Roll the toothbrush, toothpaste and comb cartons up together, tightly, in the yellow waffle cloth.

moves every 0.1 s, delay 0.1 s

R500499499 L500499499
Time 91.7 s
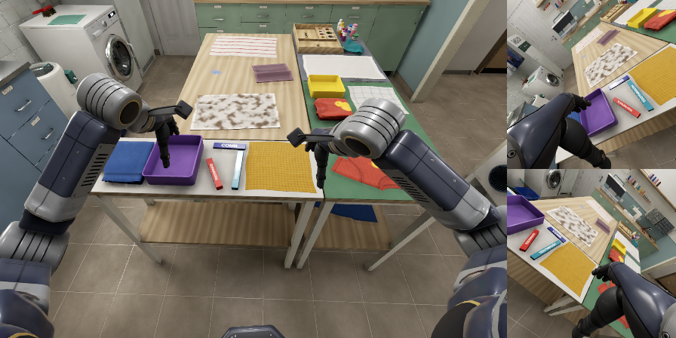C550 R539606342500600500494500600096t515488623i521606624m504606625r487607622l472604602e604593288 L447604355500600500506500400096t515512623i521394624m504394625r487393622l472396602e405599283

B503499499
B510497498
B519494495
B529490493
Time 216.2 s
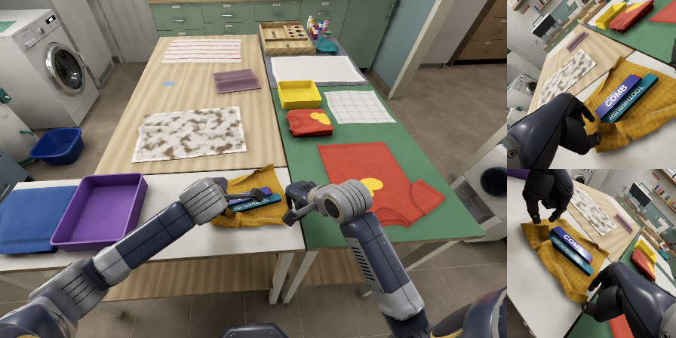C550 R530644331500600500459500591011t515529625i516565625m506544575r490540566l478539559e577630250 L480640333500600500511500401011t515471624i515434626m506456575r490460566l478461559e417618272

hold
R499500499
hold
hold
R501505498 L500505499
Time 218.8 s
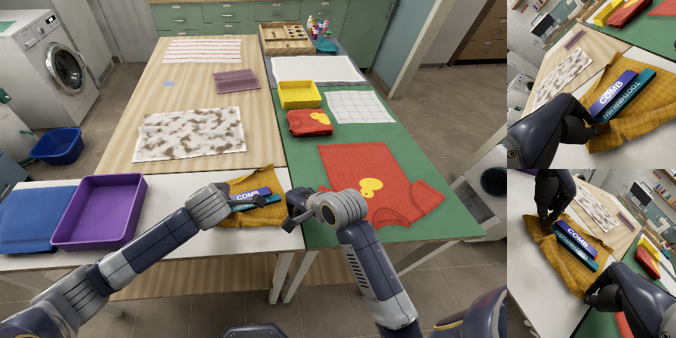C550 R530650330500600500459500591000t515540626i516554626m506544575r490540566l478539559e573632245 L481646333500600500511500401000t515461626i517447626m506456575r490460566l478461559e418620270

R501495499t502518493i503482493m500500497r500500497l501500498 L499496497t502480492i503520492m500500497r500500497l501500497e497497502
R500491500t502524490i504476490 L497492495t503476490i505524490m500500497
R499490500m500500497r500500497l501501497 L496491495m500500497r500500497
R500491500m500500497r500500497 L497492495m500500497r500500497l501500498
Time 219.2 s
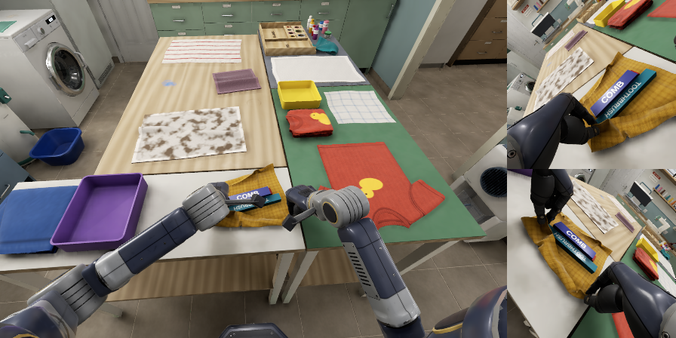C550 R530647331500600500459500591000t515540625i516552626m506544572r490540563l479539558e574632246 L480644332500600500511500401000t514461625i517448626m506456572r490460564l479461557e417619270

R500494499m500500497l501500498 L498494496m500500497l501500498
Rm500500497r500500497l500500498 Lm500500497r500500497l500500498
Rm500500497l500500498 Lm500500497r500500497l500500498
Rm500500497r499500497l500500498 Lm500500497l500500498
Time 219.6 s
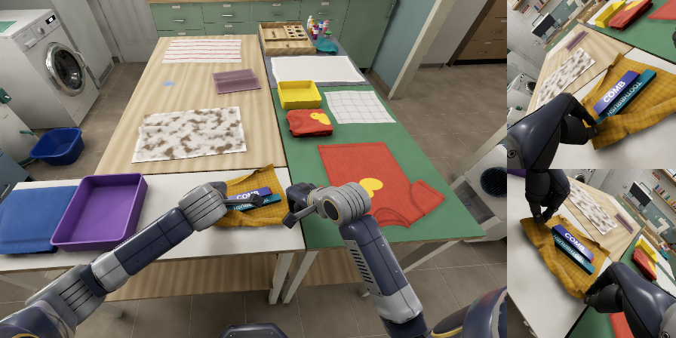C550 R530645331500600500459500591000t515540625i517552626m506544568r491540560l479540555e576631249 L479642331500600500511500401000t514461625i516448626m506456568r490460560l479461554e417619270

R500499500m500500497l500501498 Lm500500497r500499497l500499498
R499493502500498500500m500500497r500501498l500501498 L497497496m500500497
R498486504500496500500l500501498 L495493492l500499499
R498484505500496500500m500501498r500501499 L494492491m500499498r499499499l500499499
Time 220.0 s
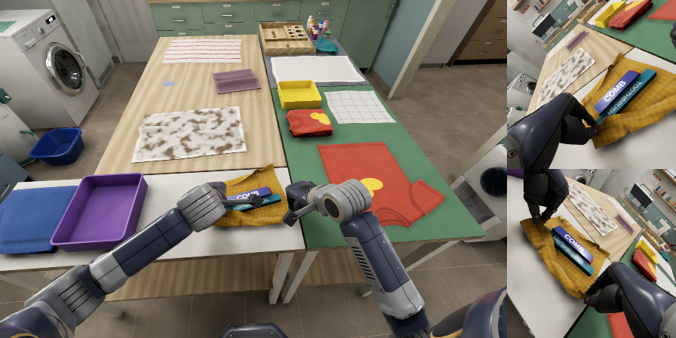C550 R530643332500600500457500590000t515540625i517552626m506544565r490541558l479541552e577630251 L478642330500600500511500401000t514461625i516448626m506456564r490459557l479460552e416619270

R497485505500497500500r499501499l500501499 L494492491
R496486506500498500500 L494492491r500499499l500499499
R497488508r500501499 L494492492r500498499
R497490509500499500500r500502499 L494492493
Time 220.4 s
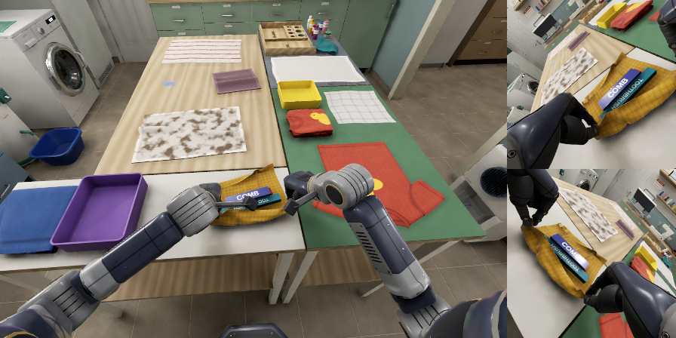C550 R528637335500600500453500588000t515540625i517552626m506545563r490542557l478542551e583627260 L476638327500600500511500401000t514461625i516448626m506455563r490458556l478459551e415620267

R497491509 L495492494
R497491509 L495492494
R497491508 L495492494
R498494504501500500500 L497495496
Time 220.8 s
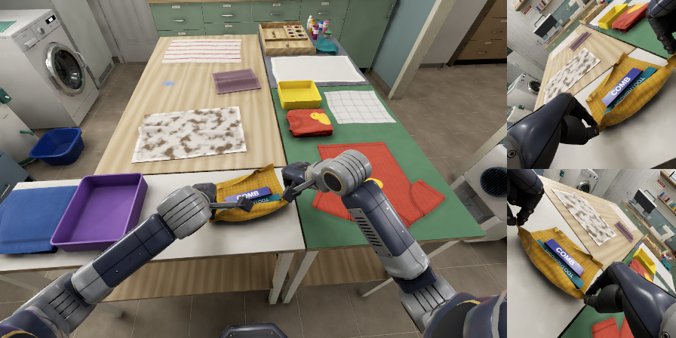C550 R527633339500600499453501588000t515540625i517552626m506545563r490543556l478542551e585623268 L473635324500600500511500401000t514461625i516448626m506455563r490457556l478458551e414619266

hold
R500499499
L500499499
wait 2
R498499506498500500500 L497499505498499500500
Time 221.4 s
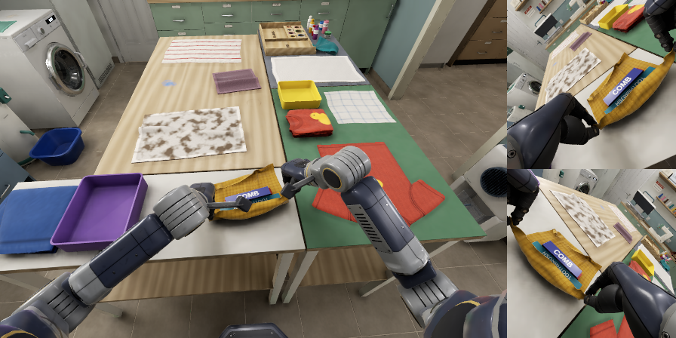C550 R526632340500600500453500588000t515540625i517552626m506545563r490543556l478542551e586622270 L473634324500600500511500401000t514461625i516448626m506455563r490457556l478458551e413619266

R496497513495500499500 L495498511495498499500e498493512
R495497516494500498500 L494498513494498499500e498492514
R495497517495500499500 L493498513495499499500
R496498515495500499500 L494499512494499498500
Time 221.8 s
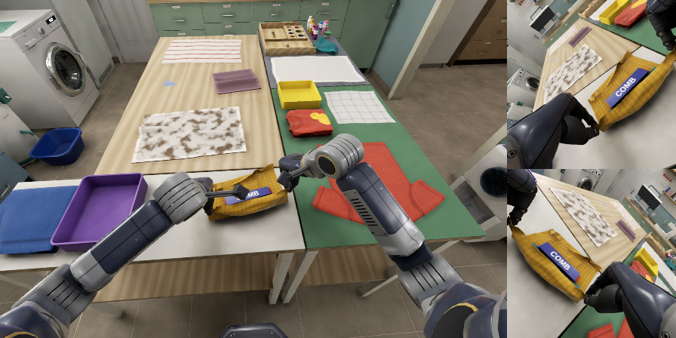C550 R525632345502600494453506588000t515540625i517552626m506545563r490543556l478542551e586617279 L471634328501600494513494401000t514461625i516448626m506455563r490457556l478458551e413617270

R496499514495500498500 L494499512494499498500
R495501515494500498500 L494500512494499498500
R495502516493500499500 L495502513493500498500
R495503515493500499500 L495504513493500498500
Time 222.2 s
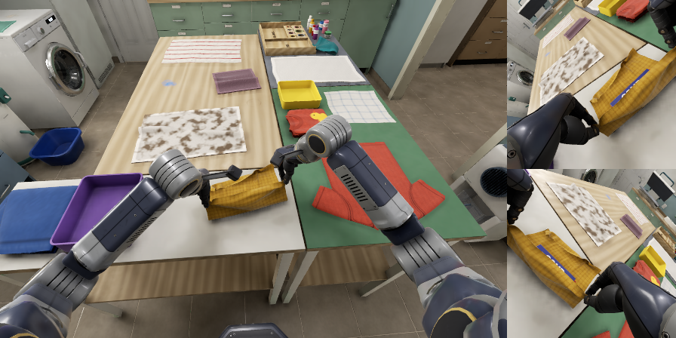C550 R523631352504599485453515587000t515540625i517552626m506545563r490543556l478542551e584611288 L469633333504599485514484402000t514461625i516448626m506455563r490457556l478458551e413614274

R495505514493500498500 L495505513493500498500
R495507513493500498500 L496506512492500499500
R496508513492501498500 L496507511492500499500
R496509513492501498500 L496507511493500498500
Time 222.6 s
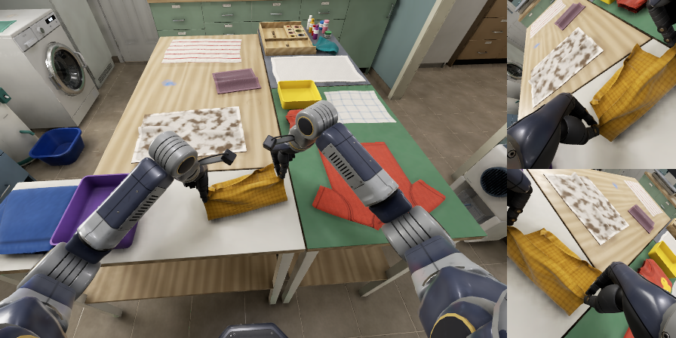C550 R521634358507596474453526584000t515540625i517552626m506545563r490543556l478542551e580606296 L467636338506596473513472405000t514461625i516448626m506455563r490457556l478458551e414612279

R496508512493500498500 L496507510494500498500
R497504507496500499500 L498504506496500498500
hold
hold
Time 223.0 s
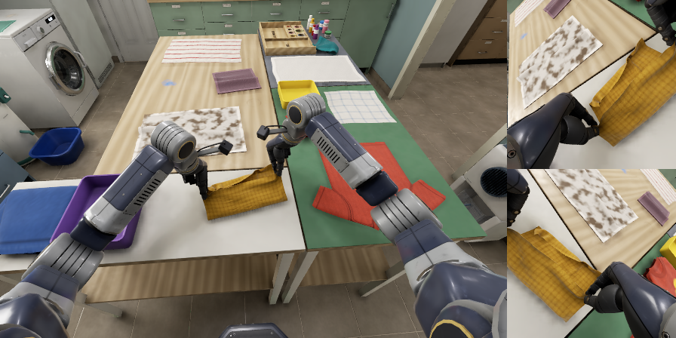C550 R519637362509593463455537581000t515540625i517552626m506545563r490543556l478542551e575601302 L465639342509593464512463408000t514461625i516448626m506455563r490457556l478458551e415610281

R501499498 L500499498
hold
hold
R500500500
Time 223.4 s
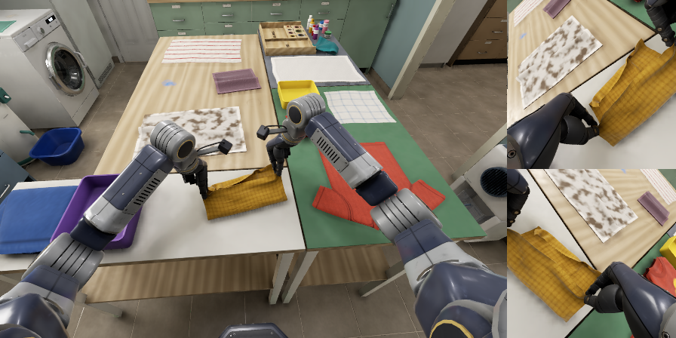C550 R519637362509593464455536582000t515540625i517552626m506545563r490543556l478542551e575601302 L465639342509593464512463408000t514461625i516448626m506455563r490457556l478458551e415610282

R501500500
hold
hold
hold
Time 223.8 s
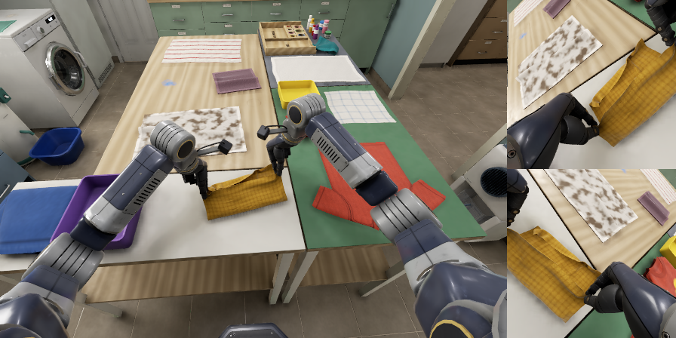C550 R520637363509593464455536582000t515540625i517552626m506545563r490543556l478542551e575601302 L465639342509593464512463408000t514461625i516448626m506455563r490457556l478458551e415610282

R499504500 L499503501
R498509502 L499507503
R498511502e498498502 L499508503
R499511502 L499508503
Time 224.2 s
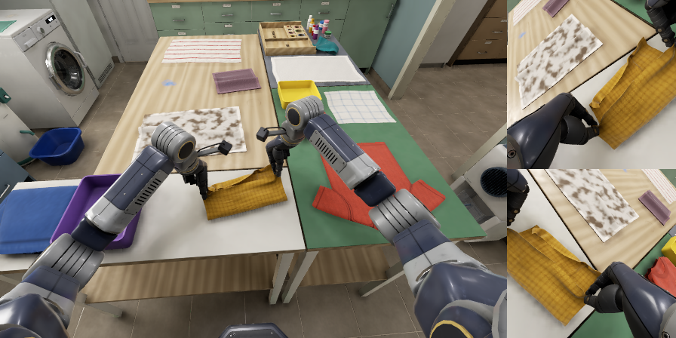C550 R519640364509593464455536581000t515540625i517552626m506545563r490543556l478542551e574602302 L465641344509593464512463408000t514461625i516448626m506455563r490457556l478458551e415610281

R500510501500500500500 L499508502
R500511499 L500508501
R501510497 L500508500
R501510495 L500508499e499500500
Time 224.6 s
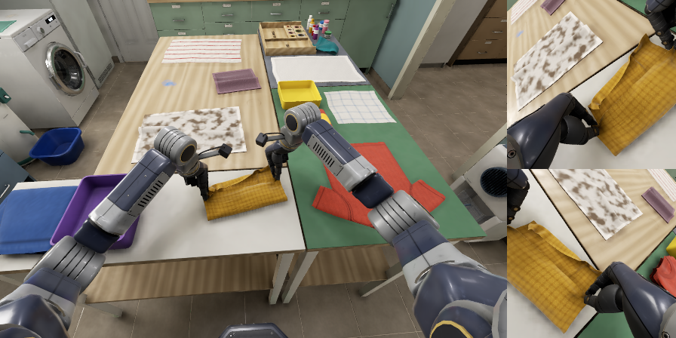C550 R519645364509593463455537581000t515540625i517552626m506545563r490543556l478542551e574602302 L465645345509593464512463408000t514461625i516448626m506455563r490457556l478458551e416611281

R501509494 L501508498
R502508492 L501508497
R503506491 L501508496
R503505491 L501507495
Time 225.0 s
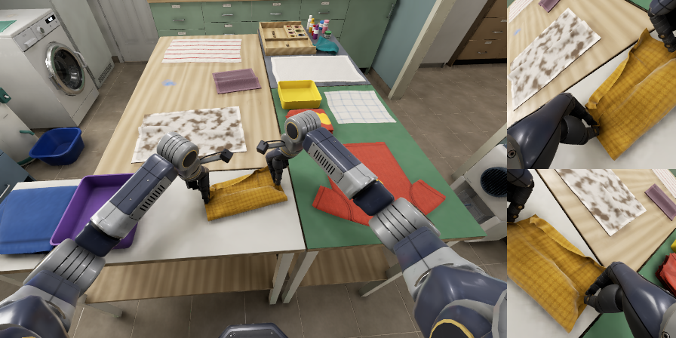C550 R520649361509593464455536581000t515540625i517552626m506545563r490543556l478542551e575605299 L465648344509593464512463408000t514461625i516448626m506455563r490457556l478458551e415612279

R501503493 L501504496
hold
hold
hold
R501500499 L501500497
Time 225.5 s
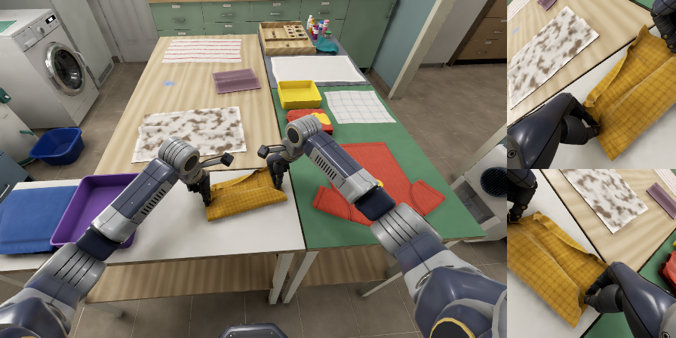C550 R520650360509593464455536581000t515540625i517552626m506545563r490543556l478542551e576607297 L466650343509593464512463408000t514461625i516448626m506455563r490457556l478458551e416613278

L502500494
R501500498 L502501492
L502501493
R500500498
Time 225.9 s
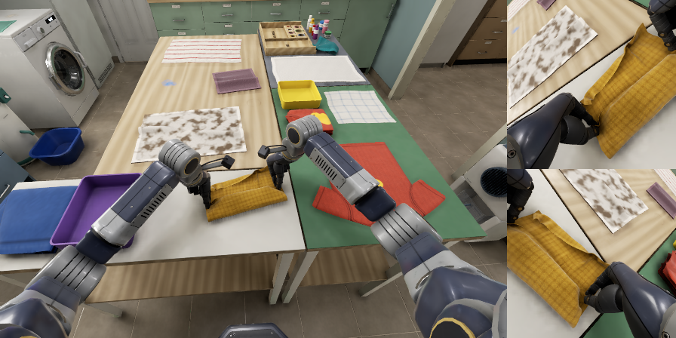C550 R520650360509593464455536581000t515540625i517552626m506545563r490543556l478542551e576607297 L466650341509593464512463408000t514461625i516448626m506455563r490457556l478458551e416614277

L500500498
hold
hold
hold
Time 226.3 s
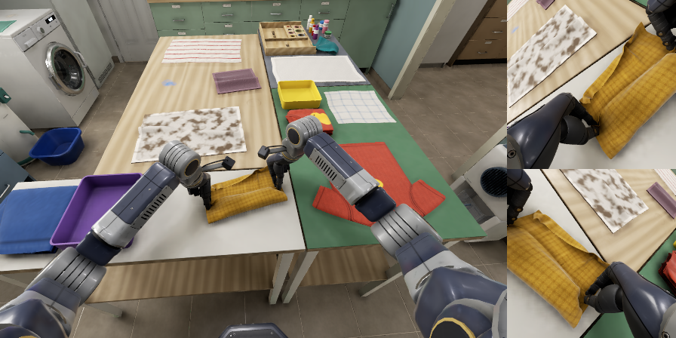C550 R520651359509593464455536581000t515540625i517552626m506545563r490543556l478542551e576607297 L466651341509593464512463408000t514461625i516448626m506455563r490457556l478458551e416614276

hold
R500499498
hold
hold
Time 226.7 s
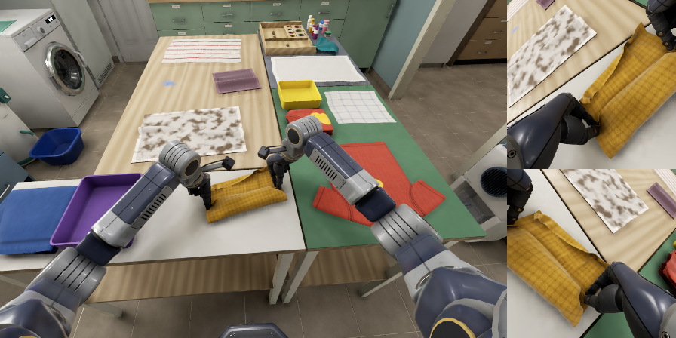C550 R520650359509593464455536581000t515540625i517552626m506545563r490543556l478542551e576607297 L466651341509593464512463408000t514461625i516448626m506455563r490457556l478458551e416615276

R501499499
hold
hold
Rt503523490 Li504522490
R501499500t502515494i502487495m500500502r500499502l500499501 L499499500t502484493i502514494m500500502r500501502l500501501
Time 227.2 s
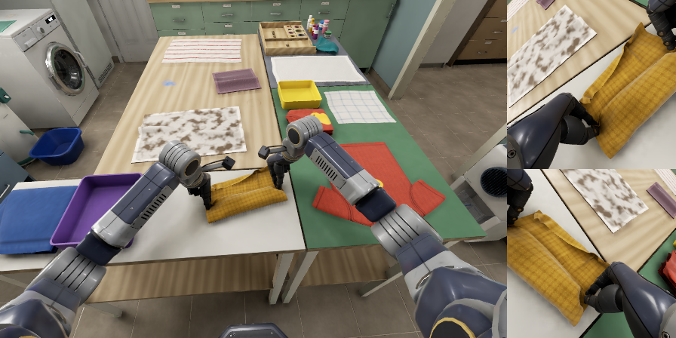C550 R520650359509593464455536581000t515540625i517552626m506545563r490543556l478542551e576607297 L466651341509593464512463408000t514461625i516448626m506455563r490457556l478458551e416614276

R502499501t501499498i499506500m500499507r500499504l501498505 L498499500t501500498i500498499m500501506r500501504l501501503
R503499501t501488499i499514500m500500508r500496507 L496499499t501511499i499487500m500503509r500503507l501502507
R504498502t501486499i498517499m500500506r500498508l501498507 L494498498t501513500i498483501m500501506r500502508l501501505
R506496503t500486500r500499505 L493497498t501513500i499486500
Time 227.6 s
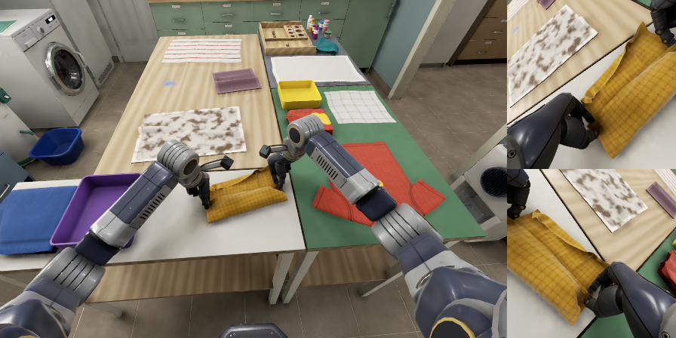C550 R521650360509593464455536581002t515535624i516559626m506544570r490540561l479540556e576607297 L465650341509593464512463408000t515465624i516442625m506457570r490459561l479460556e415614276

R507493505t500494500i499506500m500500502r500501503l500499502 L491494500t500506500i499493499m500500502r500500502l500500502
R506491506m500500502r500500501l500500501 L491491501t500501500i500496499m500500502r500500501
R502489506504501501500i500499500r500500501 L494489503503506500500i499500500m500500502l500500502
R498488505507502501500 L498489504506512500500m500499502
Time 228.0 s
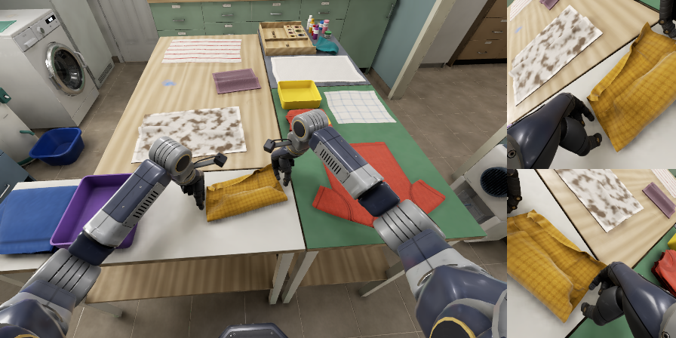C550 R524647363509593464455536582016t515526624i515569625m506544573r490540566l479539559e577605298 L462647341509593464511464408014t515473624i515432625m506457573r490460565l479460558e414614275

R496488504508502501500m500499501 L501489504507515499500i500502500
R496489504508502501500i500499500 L502490504507515499500i500502500l500501501e492496499
R495492506508502502500 L502492506508514499500e492496499
R495495508508502502500 L503493506508515498500
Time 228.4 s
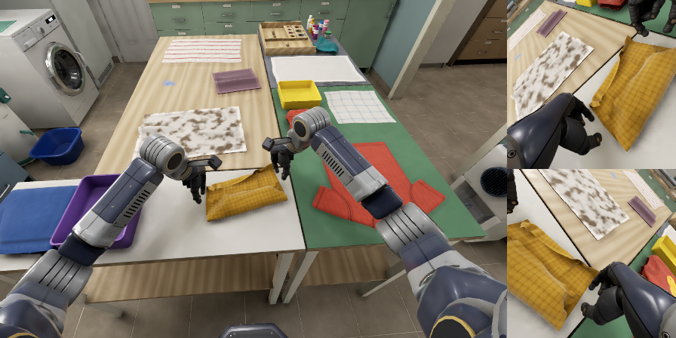C550 R522642366506597476457525587015t515526624i515568625m506543574r490540566l479539560e578606297 L461643344503596473490474404013t515473624i515433625m507456574r490460566l478461560e411612275

R495498509507502501500 L504495507507515498500
R495500509507502501500 L506497507507514499500
R495501510507501501500 L507500508507514499500
R495502510506501502500e499499501 L508501508507515498500
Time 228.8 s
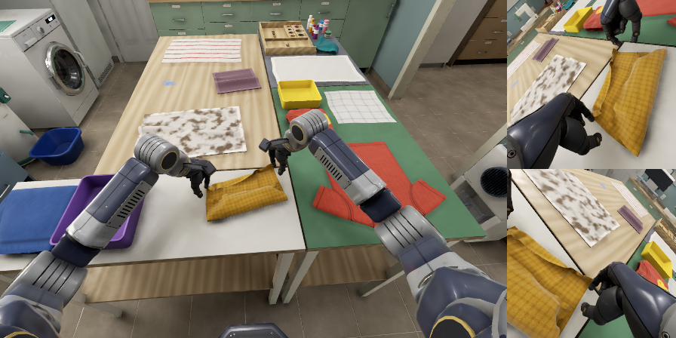C550 R520642371503599486459514590015t515526624i515568625m506543574r490540566l479539560e578607296 L464642348500599484468484407013t515473624i515433625m507456574r490460566l478461560e409612274

R495502511506502502500 L508501508508515498500
R496501511507502501500 L508501508508514499500
R495502510507502501500 L508501508507514499500
R495502509506502501500 L507501508507514499500
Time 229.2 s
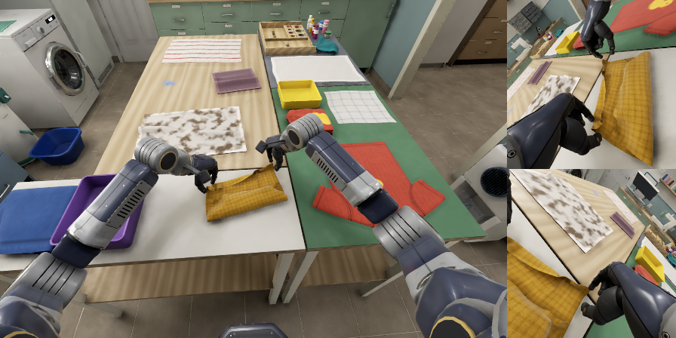C550 R517643376501600496461505592015t515526624i515568625m506543574r490540566l479539560e577608296 L467642353499600495447495415013t515473624i515433625m507456574r490460566l478461560e409612273

R497501506504501501500 L505500504505508499500
hold
hold
L500499499500500500500
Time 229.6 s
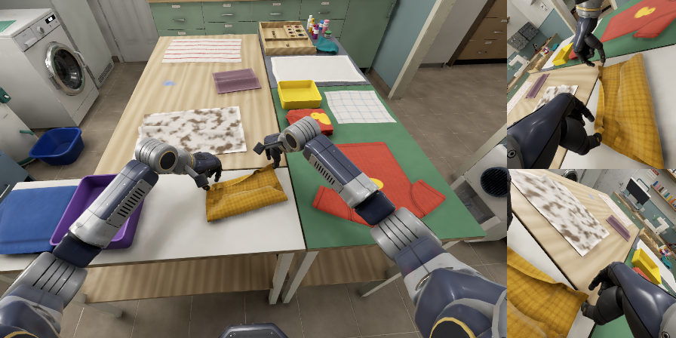C550 R516644379500600500462500593015t515526624i515568625m506543574r490540566l479539560e576609296 L469643355500600500439500421013t515473624i515433625m507456574r490460566l478461560e409612273

hold
R500499497t500495500i500505500 L500499499500501500500t500505500i500495500
R497498488t500486500i500514500 L502499497500505500500t500513500i500487500
R493496478t500479500i500521500 L504499494499509501500t500521500i500479500
R491495473t500482500i500518500 L506499493499511501500t500525500i500475500e497493506
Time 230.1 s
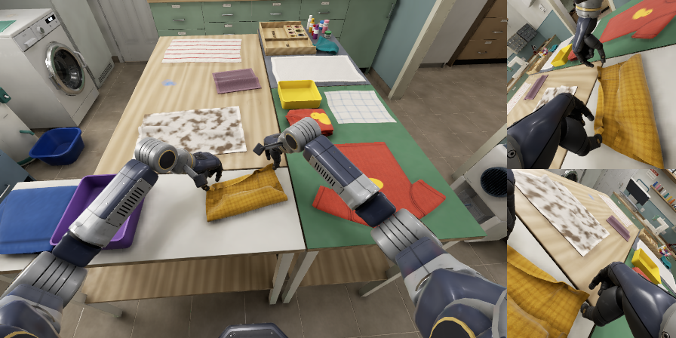C550 R516643377500600500462500593022t515521624i515573625m506543574r490540566l479539560e576609294 L469643354500600500436500423020t515477624i515429625m507456574r490460566l478461560e409612273

R491495473i500510500 L506499493500511501500t500526499i501478500
R491496473 L505499493500511501500
R492497473 L506499493499511500500t500510499i500492499
R492497474 L506499494499511500500i500496499
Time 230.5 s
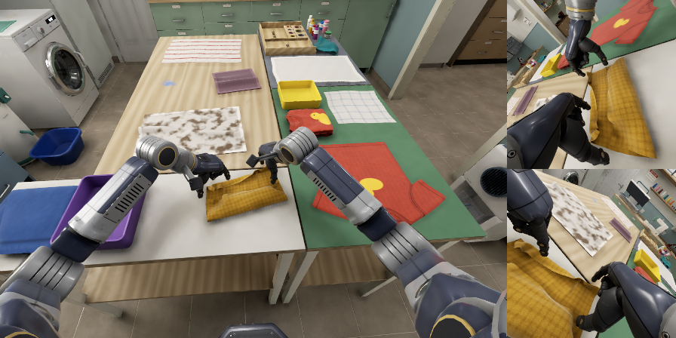C550 R512642365500600500462500593048t515504624i515590625m506543574r490540566l479539560e577614290 L471643352498600499424498435065t515507624i515400626m506456574r490460566l478461560e408610275

R491497475e500505494 L506499494500511501500
R491499476e500504495 L505499493500511501500
R491500477 L505499493499511501500
R491501478 L506499493499511501500
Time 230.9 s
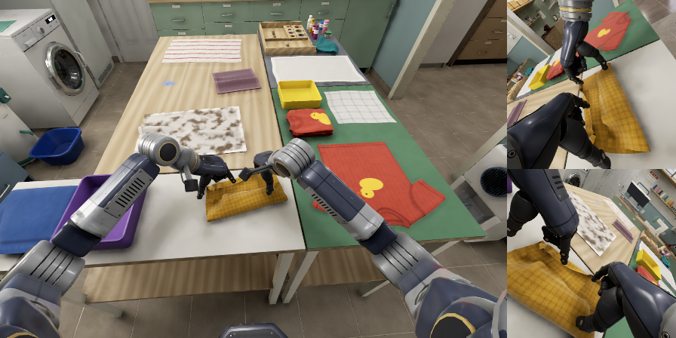C550 R508641355500600500462500593049t515503624i515590625m506543574r490540566l479539560e577617286 L474642349497600499414497449070t515511624i515396624m506456574r490460566l478461560e408608277

R490502479 L506498493499511501500
R490503480 L505498493500511501500
R491503481 L505499494500510501500
R495502488 L504500496499506500500
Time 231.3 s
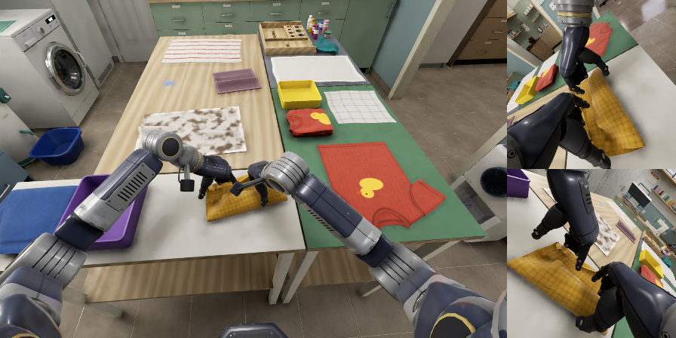C550 R503642346500600500462500593049t515503624i515590625m506543574r490540566l479539560e575620282 L476642347495600499407495464070t515511624i515396624m506456574r490460566l478461560e409606280

R499500495
L500499499500500500500
hold
R500500500499500500500 L500501499
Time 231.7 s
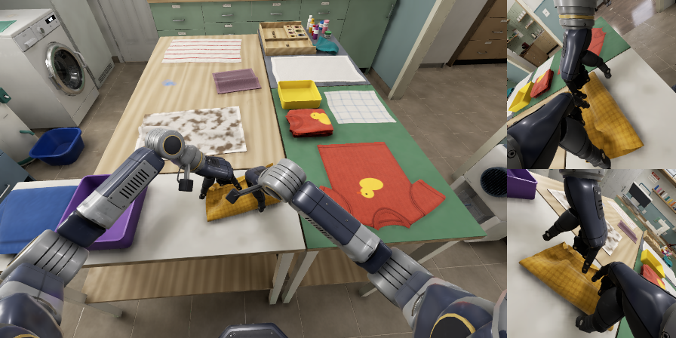C550 R502642342500600500462500593049t515503624i515590625m506543574r490540566l479539560e574622280 L477642346495600498405495469070t515511624i515396624m506456574r490460566l478461560e409606281

R500504503494500498500 L499506499
R499508505490500497500 L499512500
R499510504493500498500 L499513501e501502499
R500511503 L499511501e500501499
